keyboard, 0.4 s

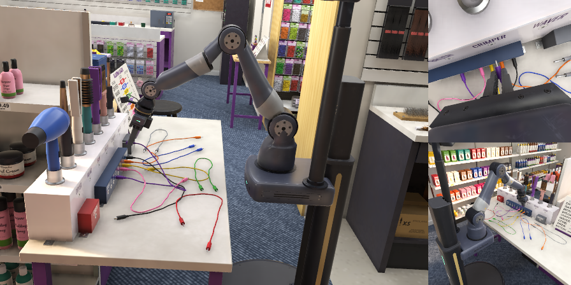R -281 540 1416, -34 94 0, 0 0 100, 11. Base. Camera 661, 2 35 94, 100 -7 0

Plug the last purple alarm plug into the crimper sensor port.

> a27 f3 w1 q1 x11
